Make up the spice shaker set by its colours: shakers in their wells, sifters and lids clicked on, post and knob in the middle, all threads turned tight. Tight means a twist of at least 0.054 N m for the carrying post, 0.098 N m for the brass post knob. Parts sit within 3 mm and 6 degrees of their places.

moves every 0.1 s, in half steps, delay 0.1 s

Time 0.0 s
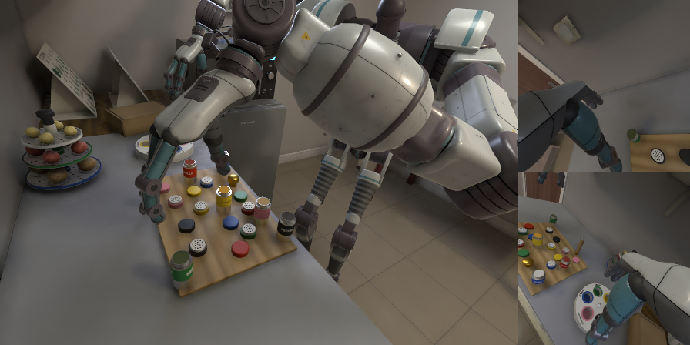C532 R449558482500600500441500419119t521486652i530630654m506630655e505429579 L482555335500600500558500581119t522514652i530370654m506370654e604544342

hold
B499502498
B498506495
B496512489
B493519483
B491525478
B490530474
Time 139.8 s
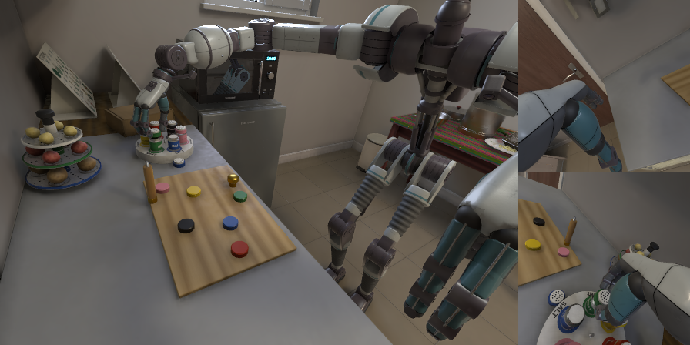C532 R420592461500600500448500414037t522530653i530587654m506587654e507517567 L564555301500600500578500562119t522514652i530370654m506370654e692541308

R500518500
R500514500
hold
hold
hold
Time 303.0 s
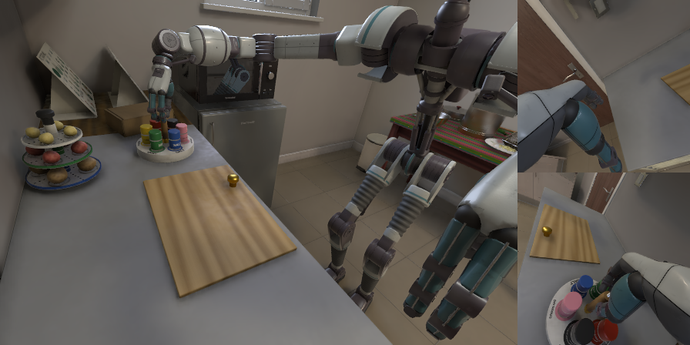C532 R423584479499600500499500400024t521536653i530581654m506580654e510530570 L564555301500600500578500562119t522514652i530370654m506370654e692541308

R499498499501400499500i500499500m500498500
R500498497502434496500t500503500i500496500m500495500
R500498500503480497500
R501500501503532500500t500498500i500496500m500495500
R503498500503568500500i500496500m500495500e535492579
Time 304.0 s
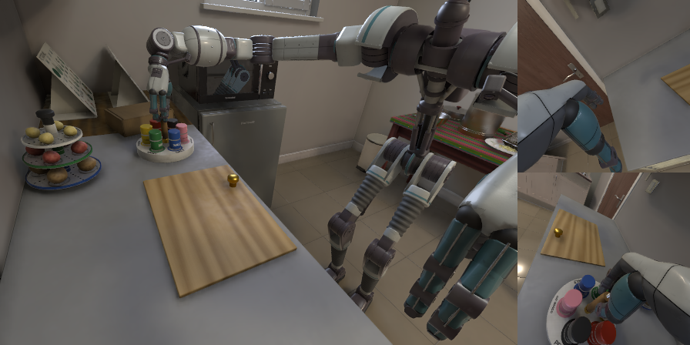C532 R423584478501600501496501400018t521535653i530573655m506574655e510530569 L564555301500600500578500562119t522514652i530370654m506370654e693541308

R501500501497520503500t502523492i499486494m500491496
Rt502521494
Rt502517495i500488496m501492497
R499498501t502519494i500486495m501492497
Rt502517495i499488496
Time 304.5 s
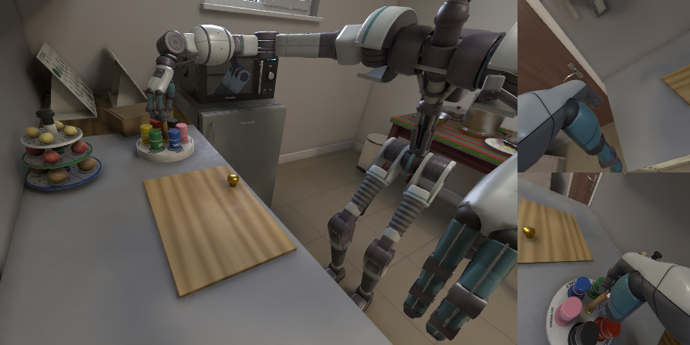C532 R423584478500600500474500403012t522540652i530572654m505572654e514527575 L564555301500600500578500562119t522514652i530370654m506370654e692541308

Rt501513497i499490497m501494498
Rt501514496m501493497
R500500500500502500500t501518494i500487495m501492497
R500500500500518500500t502521493i499485494m500491496
R499500501500546500500
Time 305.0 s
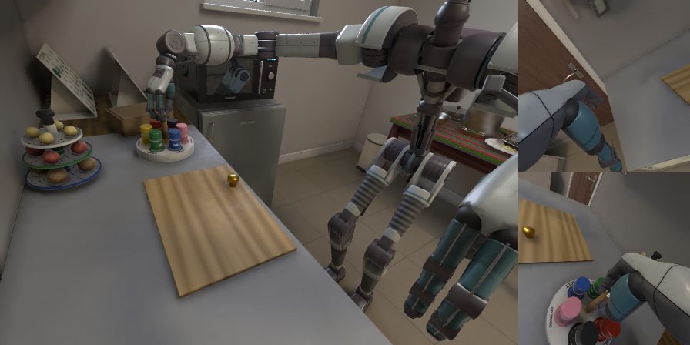C532 R423584478500600500473500404012t522539652i530572654m506572654e514527575 L564555301500600500578500562119t522514652i530370654m506370654e692541308

R499498501500566500500
R499498501500572500500
R499500501500572500500
R499500501499570501500
R500498500500550503500
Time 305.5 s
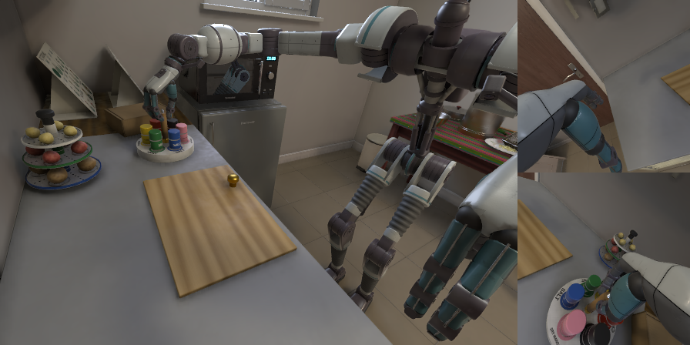C532 R423584478501600500429501429012t522540652i530572654m505572654e517524581 L564555301500600500578500562119t522514652i530370654m506370654e692541308

R500498500501524501500
hold
Rt501516495i500489496m501493497
hold
Rt501518494i500487495
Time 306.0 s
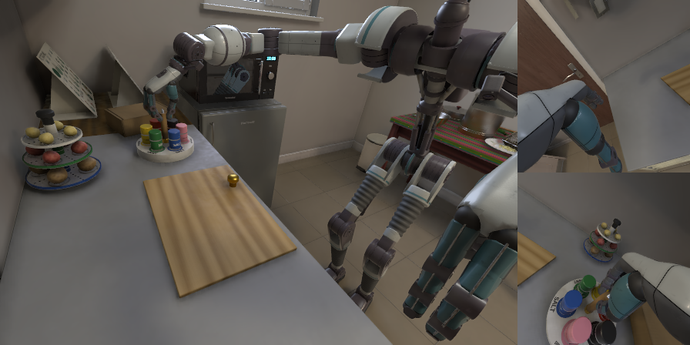C532 R423584478500600500415500447012t522540652i530572654m505572654e517524581 L564555301500600500578500562119t522514652i530370654m506370654e692541308

Rt501521493i499486494m501491496
hold
hold
R500500503500530500500
R500500503500560500500e495526488
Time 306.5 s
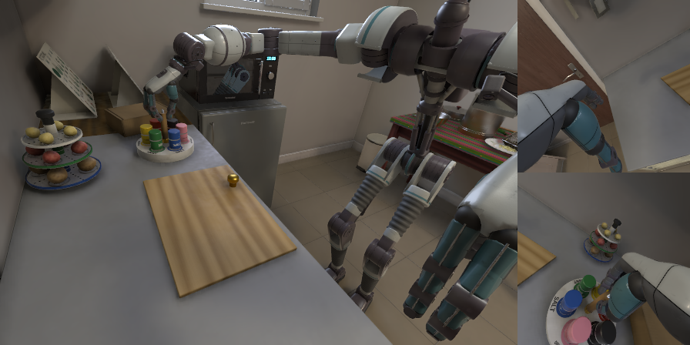C532 R423584478500600500415500448012t521540652i530572654m506572654e517523581 L564555301500600500578500562119t522514652i530370654m506370654e692541308

R499500501500582500500
R499500501500592500500
R500500500501586501500
R500500500503552500500
R500500500503520500500
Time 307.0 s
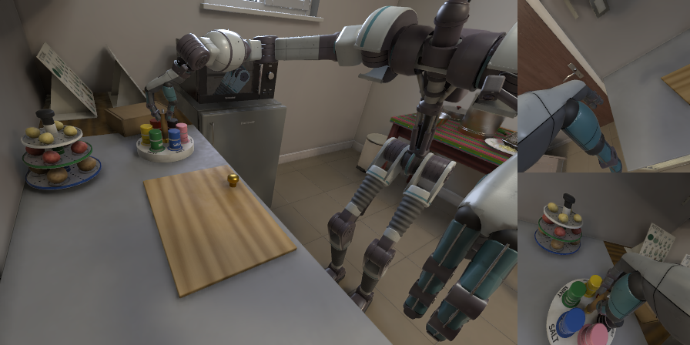C532 R422584478500600499401500515012t521540652i530572654m506572654e513531574 L564556301501600500578500562119t522514652i530370654m506370654e692541308

hold
hold
R501500501
hold
hold
R501500501500540500500
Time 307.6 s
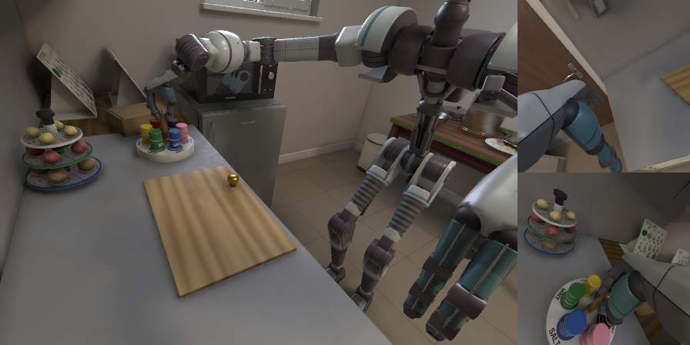C532 R422584478500600500402500518012t521540652i530571654m506572654e512533571 L564556301500600500578500562119t522514652i530370654m506370654e692541308

R500500503500582500500
R500500500500604500500
R500500500501600499500t501516495i499490496m501493497
R501500499503568497500t501505499i500497499m500498499
Rt501500500i500501500m499500500
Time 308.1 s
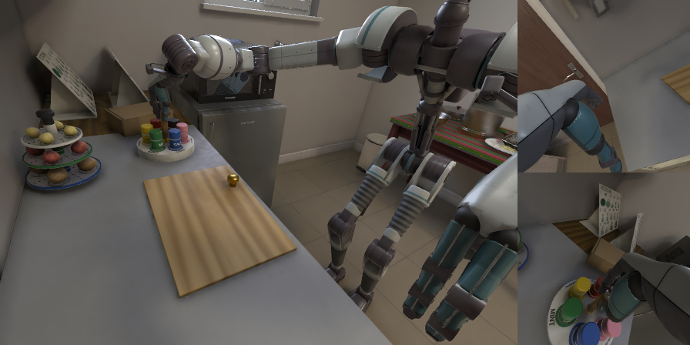C532 R422584479500600499436501577012t520540652i530572654m506573654e505542556 L564556300501600500578500562119t522514652i530370654m506370654e692541308

Rt501499500m500500499
Rt501499500i500501500m501500500
Rt500499500m501501500
Rt500497500i500502500m500502500
Rt500497500i500503500m500503500
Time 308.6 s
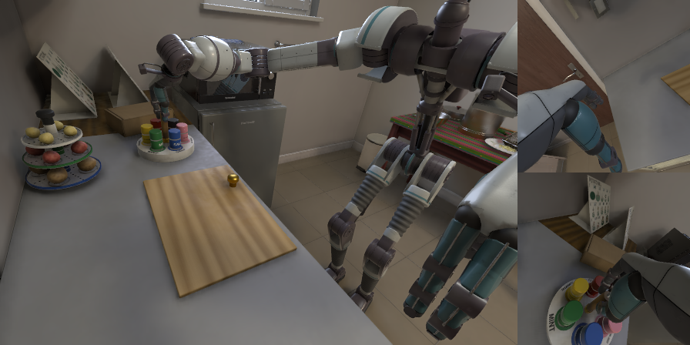C532 R422584479500600500440500580017t521538652i531574654m506575655e504543551 L564555301500600500578500562119t522514652i530370654m506370654e692541308

Rt500498500
Rt500501500i499502500
R500500500500498500500
R501500501500494500500i500500499
R501500501500470500500i500499500
R501500501499432501500e526466575
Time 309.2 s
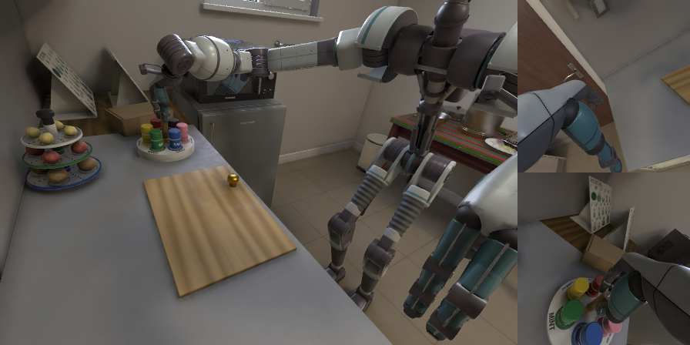C532 R422584479500600500439500579021t521536653i530578654m506578655e504543551 L564555301500600500578500562119t522514652i530370654m506370654e692541308

R503498500499402501500
R506498503499390501500i500501500m500501500
R504498502497388500500t500499500i500502500m500503499
R503498500497390500500i500502500e545442584
R500498500497398500500m500502500
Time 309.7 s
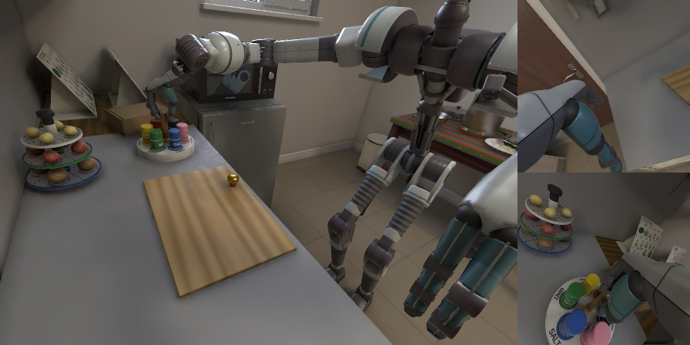C532 R423584479500600501401500513022t521536653i530578654m506579654e513533572 L564555301500600500578500562119t522514652i530370654m506370654e692541308

R501498501496410501500i500501500
R500500503494418500500t500500501e517472528
R500498503496424498500
R497498503497426500500i500501500
R500500500497428500500
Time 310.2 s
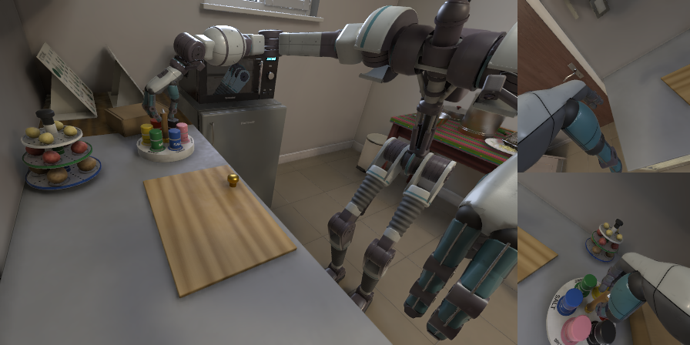C532 R424584479500600501420501439024t521535653i530580654m506581654e518525581 L564555301500600500578500562119t522514652i530370654m506370654e693541308

R500498500497426500500
R500500500499424499500
R499500501499422499500e468522454
R499500501500416497500
R499498501500406497500
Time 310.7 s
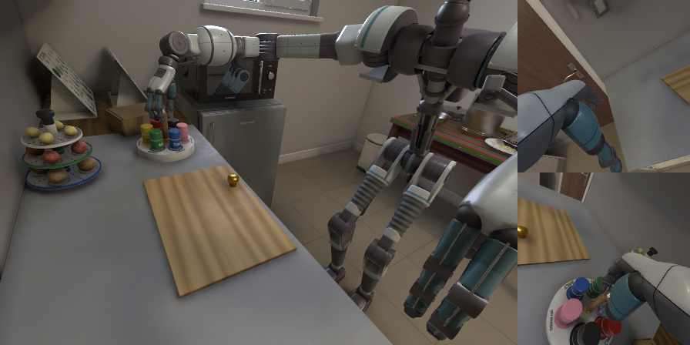C532 R424584479499600500473500404025t521536653i530580654m506581654e514529576 L564555301500600500578500562119t522514652i530370654m506370654e692541308

R500500500500398497500
R499502499501392499500e439522376
R499500499501408499500t501504500i500499501m500497500
R500498497501446499500t501506500i500497501m500495500
R501498499503496497500t500506500i500496500m500495500
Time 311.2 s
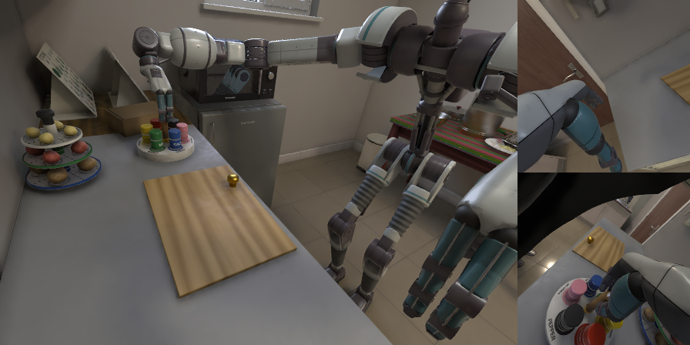C532 R423584480499600499554499416023t521537654i530581654m506580654e502535552 L564555301501600500578500562119t522514652i530370654m506370654e692541308

R503498500504546499500t500501499i500493499m500495500
R503500500501576499500i500494500m500495500
R503500500500588500500i500495500m500495500e549480602
R501498499499588501500t501505499i500499499m500499499
R501498499499588501500t501515496i500494497m500496497
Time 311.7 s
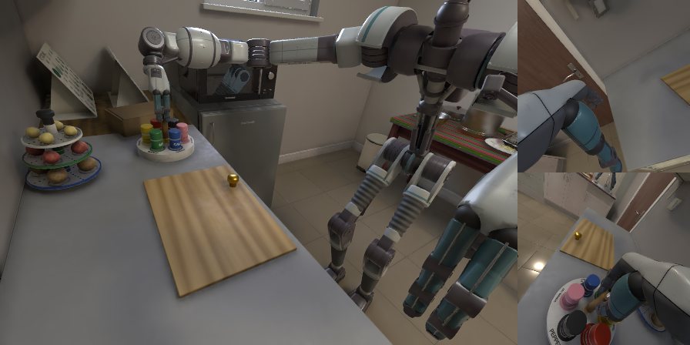C532 R423584480501600501522501402016t521537653i530573655m506573655e507534562 L564555301500600500578500562119t522514652i530370654m506370654e692541308

R500500500496572501500t502524493i499488495m500493496
R499500499496542501500t504526491i499485494m501491496
Ri499486495
hold
Rm500490496
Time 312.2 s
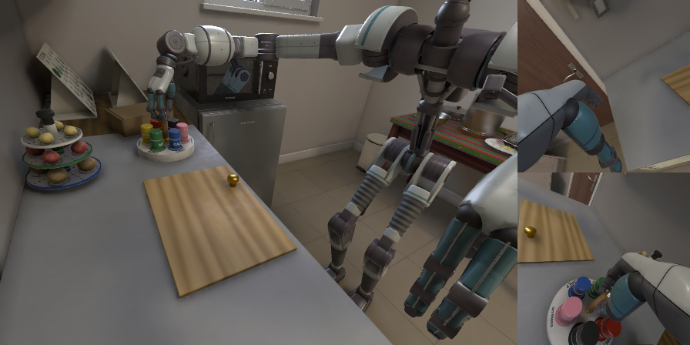C532 R424584479500600500474500404012t519540653i530572654m506574654e514529575 L565555301500600500578500562119t522514652i530370654m506370654e693541308

hold
hold
R497498500500530500500
R496500498500558500500
R497500500500572500500
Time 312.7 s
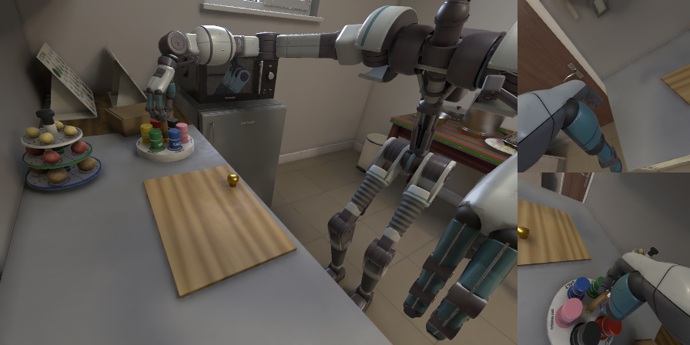C532 R423584479501600500462500407012t518541652i530572654m505574654e515528576 L564555301500600500578500562119t522514652i530370654m506370654e693541308

R500498500500572500500t509524492
R499498501501572501500
R497498500500564503500t509523493m501487495
R499500501499542501500m501485494
R500500500500518500500t503520493i500494498m502484493
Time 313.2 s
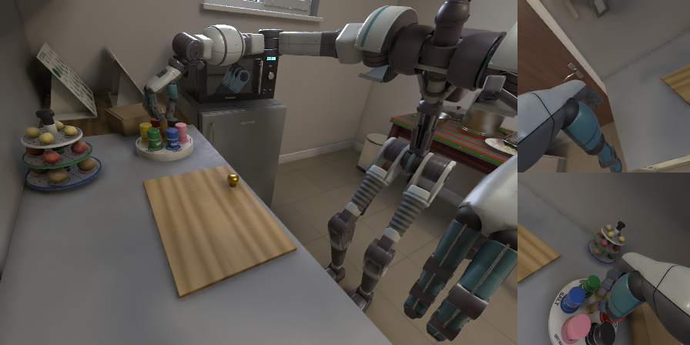C532 R423584479500600500417500444004t525546652i530565652m505577655e518524582 L564555301500600500578500562119t522514652i530370654m506370654e693541308

Rt498515495m502483493
Rt497516494i500495498m502482492
hold
Rt496517494i499494498m501481492
Ri499495498
hold
Rt496516494m501483492
Rt498507498i500498500m501492497
Rt501500500i501500500m501500500
Rt500499500i500501500
Rm500500499
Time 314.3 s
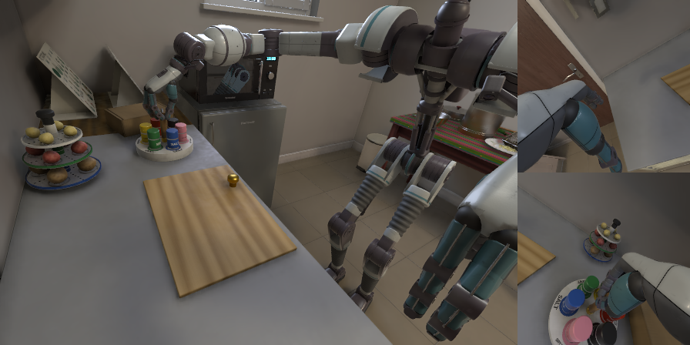C532 R423584479500600500415500447005t527547652i530565652m506578656e518525581 L564555301500600500578500562119t522514652i530370654m506370654e692541308

Rt499499500i499501500m500500499
Rt499498500i500502500m500501500
Rt498493500i500508500m500504499
Rt496489501i500516502m500506499
Ri500518502
Rt497494501m500501500
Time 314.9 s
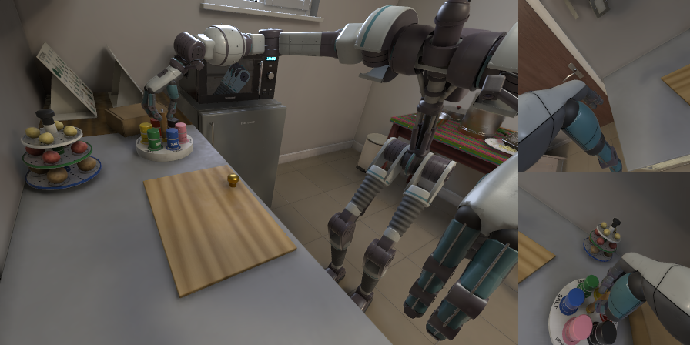C532 R423584479500600500415500447023t524538653i530578653m506584655e518525582 L564555301500600500578500562119t522514652i530370654m506370654e692541308

Ri500502501m500498500
Rt499498500
R506498492t499495500i500501501m500503500
R513496482t499492500i500506500m500507500
R530498461500496500500t499491500i500508500m500508500
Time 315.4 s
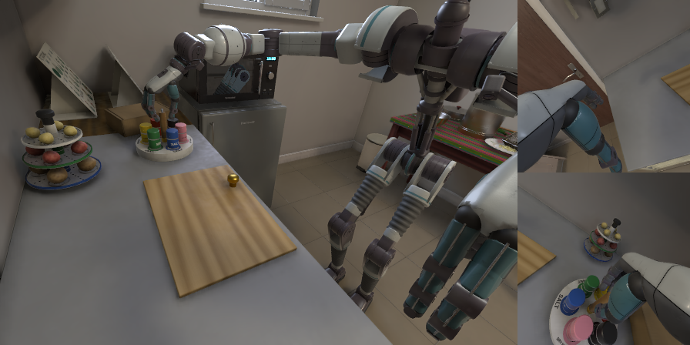C532 R424584478500600500415500447034t522531653i530585655m506585655e518525581 L564555301500600500578500562119t522514652i530370654m506370654e692541308

R547506442500492500500e492506488
R568514426500490500500e489506485
R578516419500490500500
R585518421500488500500
R591518424500488500500
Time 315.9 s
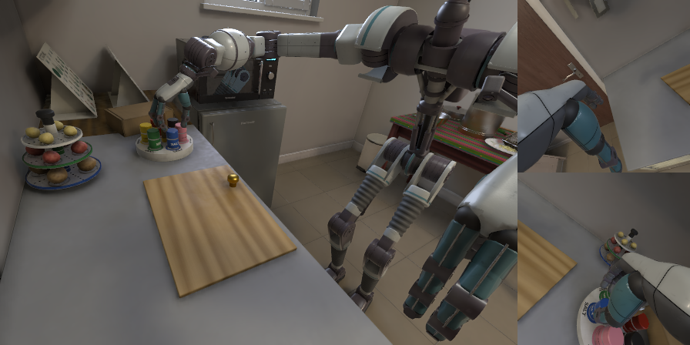C532 R438586462500600500419500441048t521524653i530592655m506592655e516526579 L564556301501600500578500562119t522514652i530370654m506370654e692541308

R593520430499488499500
R595520431499488499500
R596518433499488499500
R599520433501488499500e485522473
R599520436501488499500
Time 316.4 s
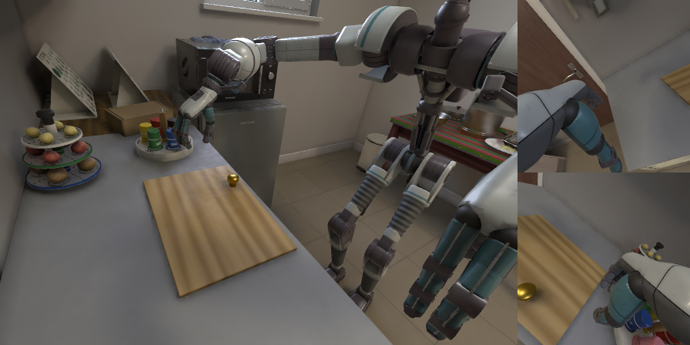C532 R462591445500600500426500433048t521524653i530592655m506592655e514532574 L564555301500600500578500562119t522514652i530370654m506370654e692541308

R597518434500488500500
R594520437499488499500
R589522440499490499500
R574522448499492499500
R560522456500494500500e487528463
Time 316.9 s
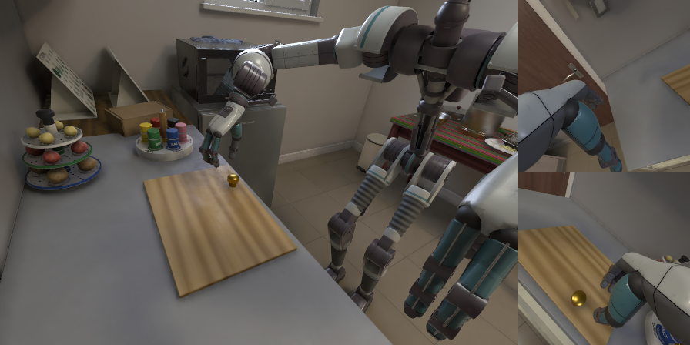C532 R486596429500600500432500426048t521524653i530592655m506592655e510540565 L564555301500600500578500562119t522514652i530370654m506370654e692541308

R538518470501496499500
R522516482
R507510493500498500500
hold
R500502500
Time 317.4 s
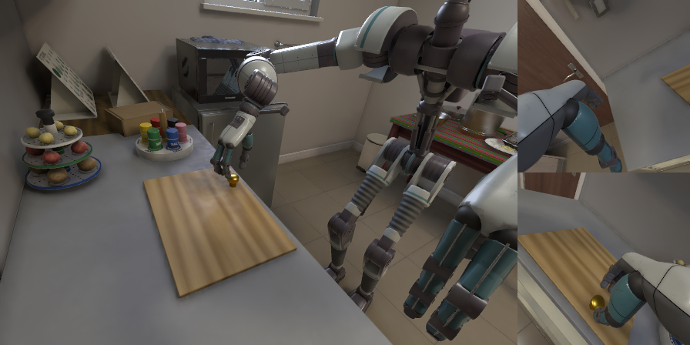C532 R493600423500600500435500424048t521524653i530592655m506592655e508545559 L564555301500600500578500562119t522514652i530370654m506370654e692541308

hold
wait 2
R501508501
R501516501t500504500i500497500m500497500
R501530501m500498499
R501536501t501510499i500494499m500496499
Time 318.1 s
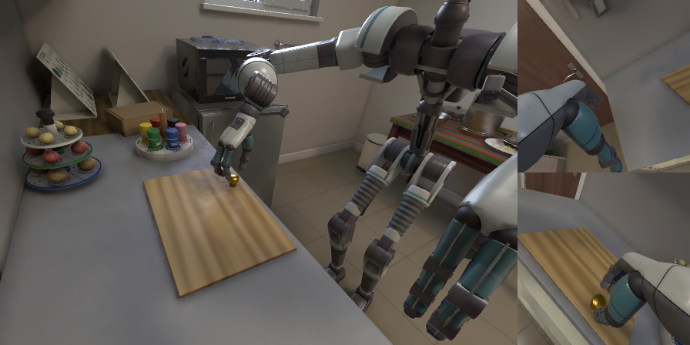C532 R493601423500600500435500424048t521524653i530592655m506592655e509546559 L564555301500600500578500562119t522514652i530370654m506370654e692541308

R501532501t500502500i500498500m500499500
R500520500t501506499i500495499m500497500
R500510500t500497500i500501500m500499500
hold
R499500501m500501500
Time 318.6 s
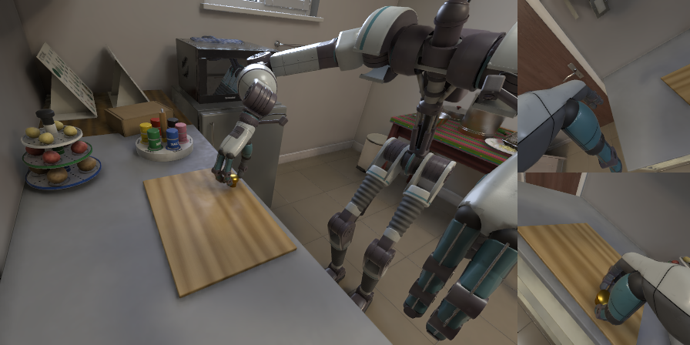C532 R494608423500600500435500424034t522532653i530586654m506587654e510549559 L564555301500600500578500562119t522514652i530370654m506370654e692541308

Rt500501500i500499500m500498500
Rt500504500i500496500m500495500
hold
Rt500504500i500496500m500495500
Rt500498500i500501500m500495500
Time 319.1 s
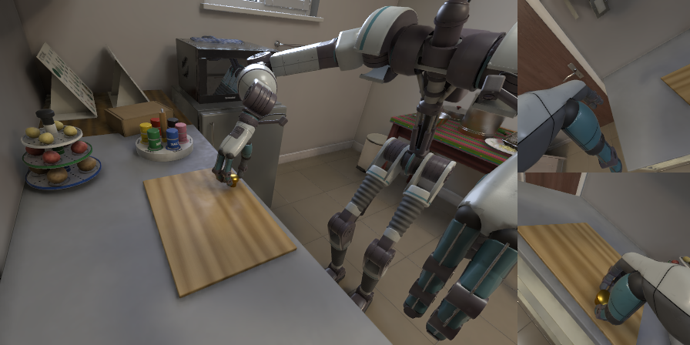C532 R494608424500600500435500424032t522531653i530585654m506583655e510548560 L564555301500600500578500562119t522514652i530370654m506370654e692541308

Rt500505499i500497499m500499499
Rt501513497i500493498m500498498
Rt501514497i500493498
Rt501511498m500496499
Ri500493499
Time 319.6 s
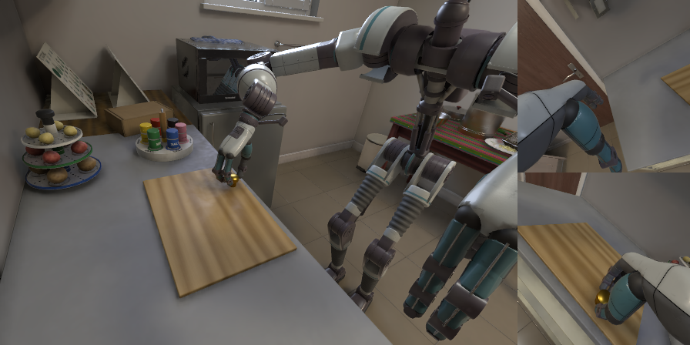C532 R494608424500600500435500424029t522533653i530583654m505583654e510549560 L564555301500600500578500562119t522514652i530370654m506370654e692541308

hold
Rt500512498i500492499m501495499
hold
hold
R500496500
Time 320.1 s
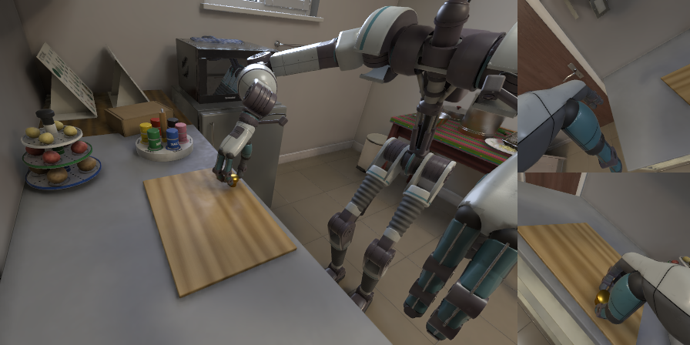C532 R494608424500600500435500424029t521533653i530582655m506582655e510548560 L564555301500600500578500562119t522514652i530370654m506370654e692541308

R500490500
R494482503
R487474509t502513497i499492498
R468462527500496500500
R449454542500490500500t502515496i499490497m500494498
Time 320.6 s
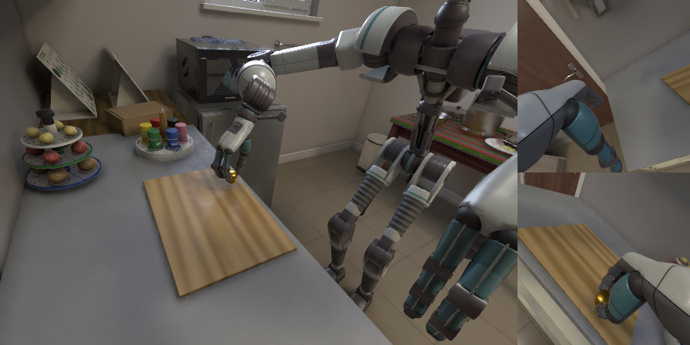C532 R492604425500600500435500424029t521533653i530583655m506582655e510547560 L564555301500600500578500562119t522514652i530370654m506370654e692541308

R429448558500488500500t502517495i500489497
R420448564499486499500t502518495m500494498e516434556
R417450566499486499500
R414450566500484500500i499489497
R417452566500484500500
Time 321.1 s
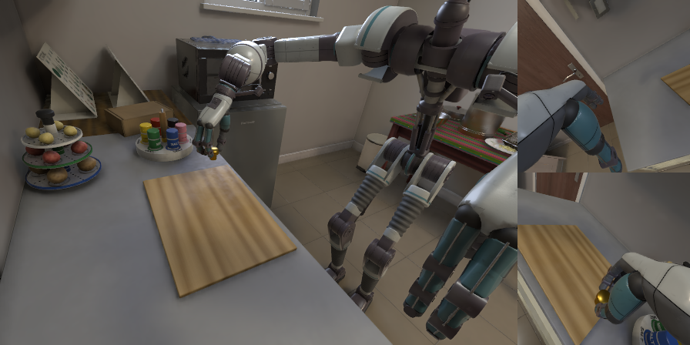C532 R473592440500600500444500417028t522534653i530582654m506582655e513533572 L564555301500600500578500562119t522514652i530370654m506370654e692541308

R415450568500486500500
R417450566500486500500
R417452566500486500500
R417452566500486500500
R415452568500486500500
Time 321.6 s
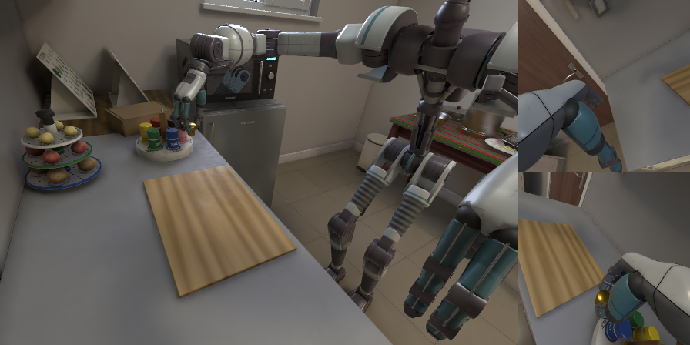C532 R452579456500600500456500410028t522534653i530582654m505582655e517525580 L564555301500600500578500562119t522514652i530370654m506370654e692541308

R417452566500484500500
R418454565501484501500e492492491
R420456564501486501500e488492487
R424462559501488501500
R436478551500490500500
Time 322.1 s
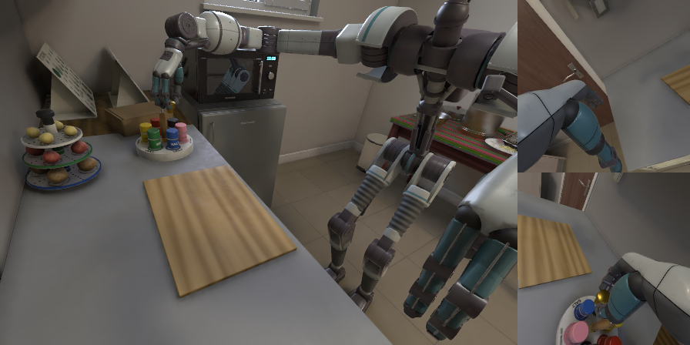C532 R431568473500600499468500405028t522534653i530582654m505582655e516523579 L564556301500600500578500562119t522514652i530370654m506370654e692541308

R450492541501492499500
R469504526
R485510511501498501500
R496508504
R500504500
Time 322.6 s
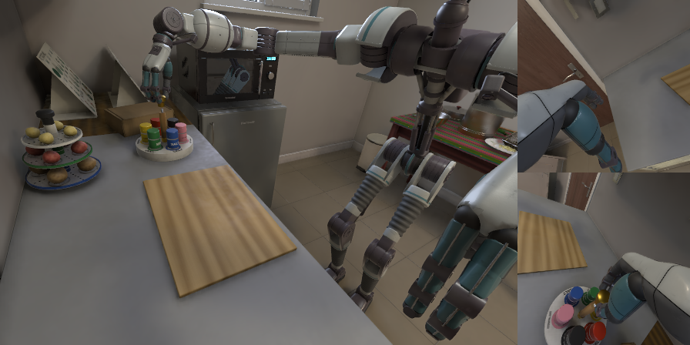C532 R422567480500600500473500404028t522534653i530582654m505582655e513524575 L564555301500600500578500562119t522514652i530370654m506370654e692541308

hold
R500502500
hold
hold
hold
R501502501
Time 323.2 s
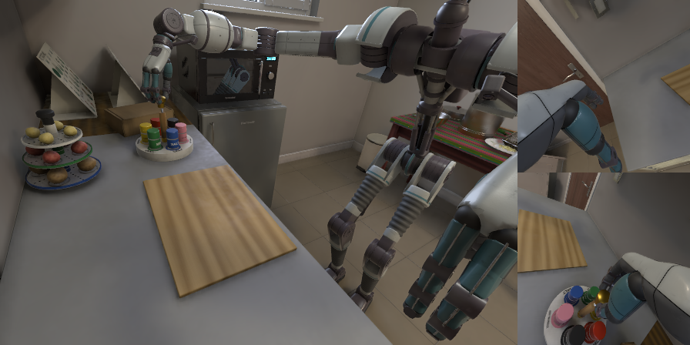C532 R422568480500600500473500404028t522534653i530582654m505582655e513524575 L564555301500600500578500562119t522514652i530370654m506370654e692541308

R500506503
R500510503
R499512501
R500510500
hold
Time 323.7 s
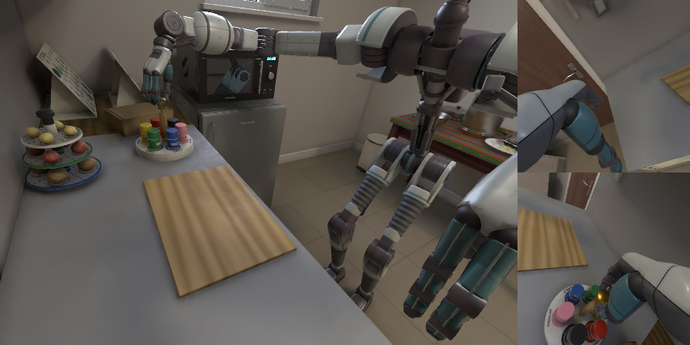C532 R422570481500600500473500404028t522534653i530582654m505582655e513525576 L564555301500600500578500562119t522514652i530370654m506370654e692541308

R500502500
R500500500
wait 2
R500500500
R500504500
R500506500
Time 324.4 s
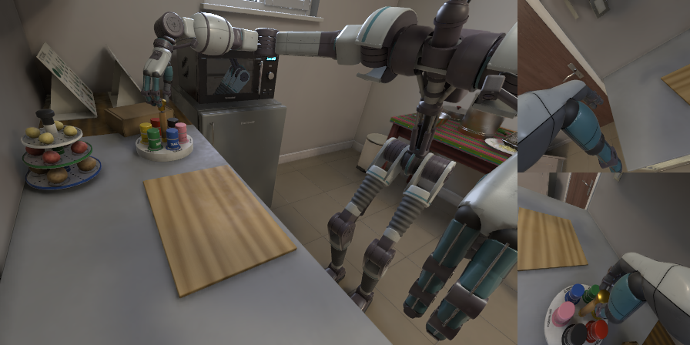C532 R422571481500600500473500404028t522534653i530582654m505582655e513525576 L564555301500600500578500562119t522514652i530370654m506370654e692541308

R500508500
R500506500
R500506500
hold
hold
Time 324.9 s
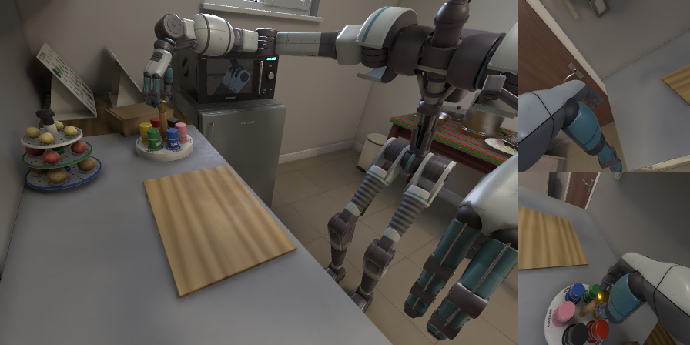C532 R422572481500600500473500404028t522534653i530582654m505582655e514525576 L564555301500600500578500562119t522514652i530370654m506370654e692541308

R497504500500514500500t501516496
R499502499500526500500
R500502500500534500500
R499502499500536500500t500515496i499490497
R499500499500536500500
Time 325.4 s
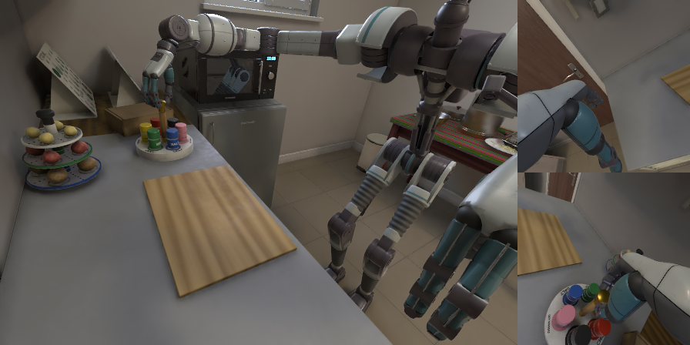C532 R422572480500600500456500410028t522533653i530582654m505581655e515524578 L564555301500600500578500562119t522514652i530370654m506370654e692541308

R499500499500536500500
R499500499500550500500t501515496i500491498m501495498
R499500499500566500500
R499500499501576501500
R499500499501580501500t501514497
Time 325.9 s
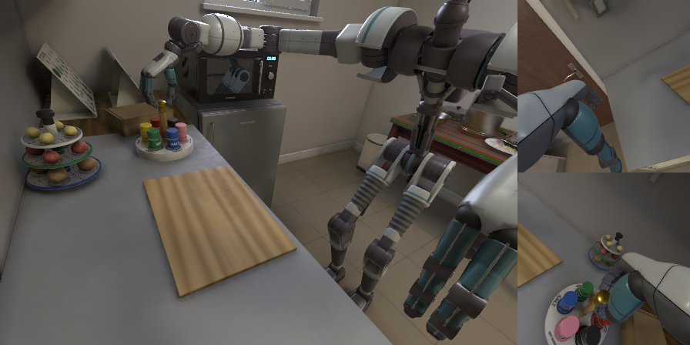C532 R422572480501600500421500438028t522533653i530582654m506581654e518522582 L564555301500600500578500562119t522514652i530370654m506370654e692541308

R499500499500582500500
R497500500500590500500
R497500500500598500500m500495498
R497500500503602500500
R497500500503604500500e450538410
